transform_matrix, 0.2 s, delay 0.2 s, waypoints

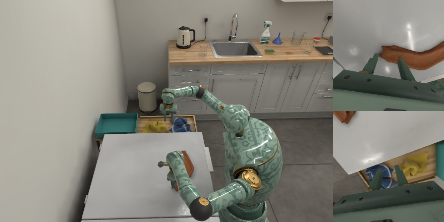R 542 -296 192, 0 0 -100, 100 -5 0, 35. L 467 147 116, -4 -8 -100, -45 -89 9, 55. Base. Camera 446 945 1238, 7 -79 -61, -100 -8 -1
right matrix: 0.046 0.999 -0.005 0.542 0.999 -0.046 0.000 -0.296 -0.001 -0.005 -1.000 0.192; gripper: 0.035
left matrix: 0.894 -0.446 -0.037 0.467 -0.448 -0.891 -0.080 0.147 0.003 0.088 -0.996 0.116; gripper: 0.055
base: 0.000 0.000 0.000

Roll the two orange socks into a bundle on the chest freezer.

right matrix: 0.046 0.999 -0.005 0.542 0.999 -0.046 -0.001 -0.295 -0.001 -0.005 -1.000 0.192
left matrix: 0.891 -0.453 -0.034 0.467 -0.454 -0.887 -0.078 0.148 0.005 0.085 -0.996 0.111; gripper: 0.054
base: 0.000 0.001 0.000
